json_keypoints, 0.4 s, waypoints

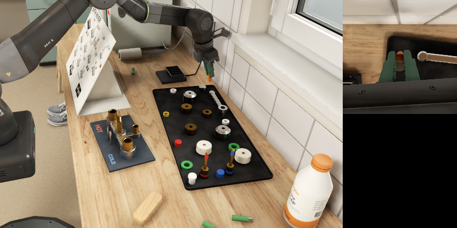R 839 122 82, 29 3 -96, 9 -100 0, 12. Base. Camera 299 -918 670, 29 78 -56, 95 -32 4
{"arm": {"points": [803.2, 118.8, 197.0, 837.2, 138.1, 82.4, 840.0, 106.0, 82.4]}, "base": [0.0, 0.0, 0.000]}

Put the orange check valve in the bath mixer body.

{"arm": {"points": [686.3, 46.1, 226.4, 720.4, 59.3, 111.6, 722.2, 39.3, 111.6]}, "base": [0.1, 0.0, 0.000]}
